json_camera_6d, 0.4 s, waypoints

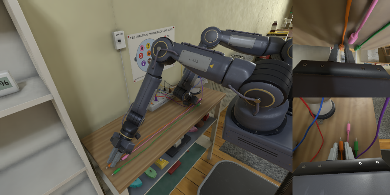R 314 30 1009, 53 25 81, 77 26 -59, 18. L -153 288 656, -47 88 -8, 68 31 -66, 18. Base. Camera 577, -9 -86 -50
{"right": {"position": [0.314, 0.030, 1.009], "rotation": [0.358, -0.932, 0.049, 0.765, 0.263, -0.587], "gripper": 0.018}, "left": {"position": [-0.153, 0.288, 0.656], "rotation": [0.556, 0.371, 0.744, 0.684, 0.305, -0.663], "gripper": 0.018}, "base": [0.000, 0.000, 0.000]}

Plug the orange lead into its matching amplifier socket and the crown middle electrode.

{"right": {"position": [0.315, 0.031, 1.010], "rotation": [0.358, -0.933, 0.049, 0.765, 0.263, -0.588], "gripper": 0.000}, "left": {"position": [-0.153, 0.288, 0.656], "rotation": [0.553, 0.368, 0.748, 0.685, 0.312, -0.659], "gripper": 0.000}, "base": [0.000, 0.000, 0.000]}
